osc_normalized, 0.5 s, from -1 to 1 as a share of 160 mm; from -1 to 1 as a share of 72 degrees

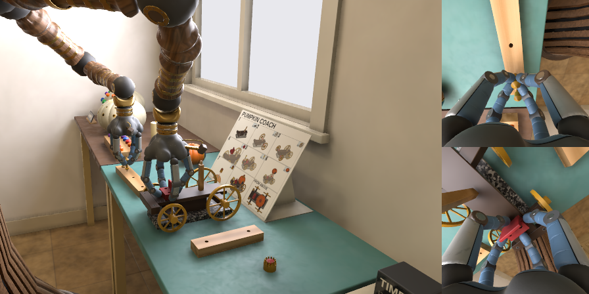R 475 -242 97, 0 0 -100, -100 -6 0, 38, tips 0 -29 177, 37 -1 180, -1 28 177, -39 -1 179. L 422 148 71, 0 0 -100, -71 -71 0, 12, tips 0 15 178, 14 1 178, 0 -16 178, -17 0 178. Base. Camera 196 -1237 546, 39 87 -29, 91 -40 3

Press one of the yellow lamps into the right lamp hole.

[0.004, -0.045, 0.223, 0.000, 0.000, -0.066, 0.33, 0.000, -0.049, 0.007, 0.015, 0.006, 0.001, 0.006, 0.054, 0.007, -0.001, 0.006, -0.002, 0.001, -0.244, 0.276, -0.002, 0.000, -0.020, 1.00, 0.000, 0.000, 0.000, 0.000, 0.000, 0.000, 0.000, 0.000, 0.000, 0.000, 0.000, 0.000, 0.000, 0.000, 0.000]
